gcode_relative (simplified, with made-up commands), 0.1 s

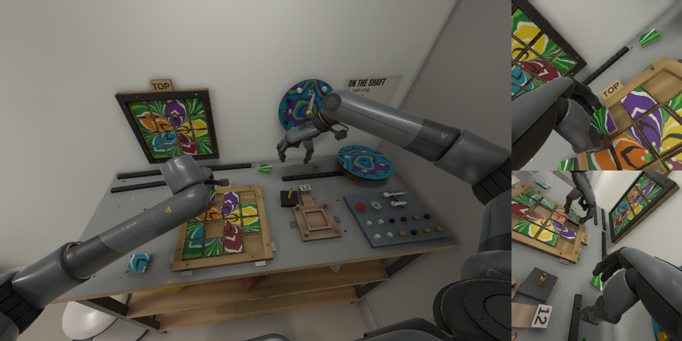R 595 -252 125, 0 0 -100, 40 92 0, 60, tips 17 8 124, 27 84 125, 6 84 125, -13 40 66. L 558 52 57, 0 1 -100, -99 11 1, 44, tips 16 -12 123, 26 -73 125, 6 -73 125, -13 -41 58. Base. Camera 131 -18 547, 71 -15 -69, -21 -98 0

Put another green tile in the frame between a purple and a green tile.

T1 G91 G1 X0.0 Y0.0 Z0.0 A0.0 B0.0 C0.0 S60.1
T2 G91 G1 X0.4 Y-5.4 Z-2.1 A0.1 B0.1 C0.2 S29.5
